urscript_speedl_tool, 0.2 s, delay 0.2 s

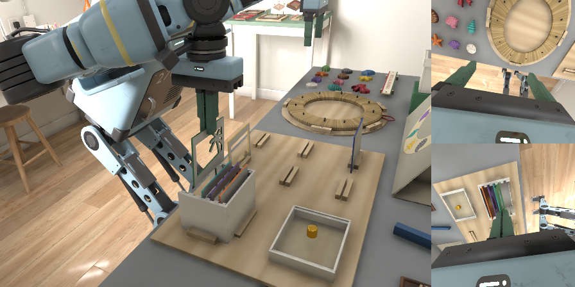R -26 274 567, -3 100 -6, -88 0 47, 2. L 293 263 1147, 0 100 0, -48 0 -88, 110. Base. Camera 474, -2 48 88, 100 5 0

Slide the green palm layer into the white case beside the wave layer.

speedl(in_tool([0.000, 0.001, 0.021, 0.00, 0.00, 0.00]), a=5) # right
rq_move(254) # right
speedl(in_tool([0.000, 0.000, 0.000, 0.00, 0.00, 0.00]), a=5) # left
rq_move(0) # left
set_base([0.000, 0.000, 0.00])
